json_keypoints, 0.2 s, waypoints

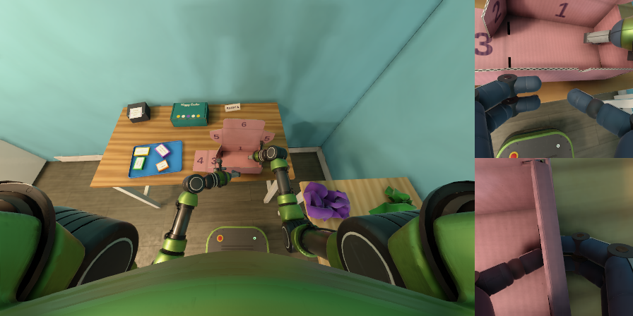R 567 -136 6, 41 -11 -91, -5 -99 10, 3, tips 0 -16 124, 12 4 129, -12 3 130. L 434 41 111, 62 -28 -73, -18 -96 21, 26, tips 0 22 130, 12 -21 131, -12 -21 131. Base. Head 0 61. Camera 96 1 848, 49 0 -87, 0 -100 0
{"right": {"points": [517.4, -122.9, 114.4, 567.1, -125.1, 4.6, 565.9, -147.5, 6.9], "thumb": [0.0, -16.0, 124.1], "index": [11.5, 3.8, 129.3], "middle": [-11.5, 3.4, 130.1]}, "left": {"points": [359.7, 74.4, 198.9, 429.6, 18.7, 115.6, 438.1, 62.9, 105.8], "thumb": [0.0, 22.4, 129.6], "index": [11.5, -20.8, 130.5], "middle": [-11.5, -20.8, 130.9]}, "base": [0.0, 0.0, 0.000], "head": [0.000, 1.060]}

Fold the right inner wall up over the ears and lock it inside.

{"right": {"points": [517.6, -123.6, 107.6, 566.3, -126.9, -2.5, 565.3, -146.8, -0.5], "thumb": [0.0, -8.3, 121.5], "index": [11.5, -6.1, 124.3], "middle": [-11.5, -8.1, 122.6]}, "left": {"points": [407.0, 73.5, 225.7, 462.8, 25.9, 127.1, 467.4, 77.8, 118.8], "thumb": [0.0, 25.7, 129.6], "index": [11.5, -23.6, 130.5], "middle": [-11.5, -23.6, 130.9]}, "base": [-0.2, 0.0, 0.001], "head": [-0.003, 1.060]}
